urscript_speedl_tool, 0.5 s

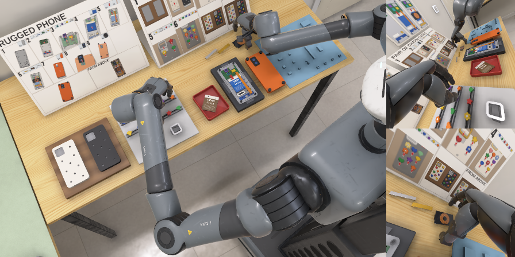R 151 1107 819, 0 100 1, -34 -1 94, 48, tips 17 3 122, 28 90 124, 6 44 75, -13 40 67. L -127 1043 532, 12 98 14, -38 17 -91, 21, tips 17 -28 123, 25 -66 125, 6 -65 125, -14 -66 121. Base. Camera 1147, -3 93 38, 100 3 0

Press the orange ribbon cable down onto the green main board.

speedl(in_tool([0.024, -0.068, -0.054, 0.00, 0.00, -0.02]), a=5) # right
rq_move(126) # right
set_thumb([0.000, 0.000, 0.000]) # right
set_index([0.000, 0.000, 0.000]) # right
set_middle([0.000, 0.000, 0.000]) # right
set_ring([0.000, 0.000, 0.000]) # right
speedl(in_tool([0.000, 0.000, 0.000, 0.00, 0.00, 0.00]), a=5) # left
rq_move(200) # left
set_thumb([0.000, 0.000, 0.000]) # left
set_index([0.000, 0.000, 0.000]) # left
set_middle([0.000, 0.000, 0.000]) # left
set_ring([0.000, 0.000, 0.000]) # left
set_base([0.000, 0.000, 0.000])
